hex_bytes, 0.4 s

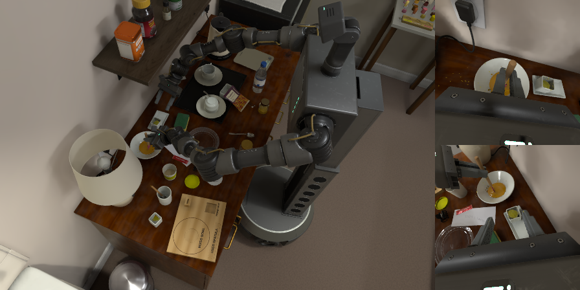R -209 1311 1014, -42 68 -60, -82 0 57, 60. L -267 1339 829, -77 57 29, 35 0 94, 11. Base. Camera 1458, 5 86 51, 100 -6 0

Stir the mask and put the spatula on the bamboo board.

80080080080080080073D8578208A5800800800FF8800800800
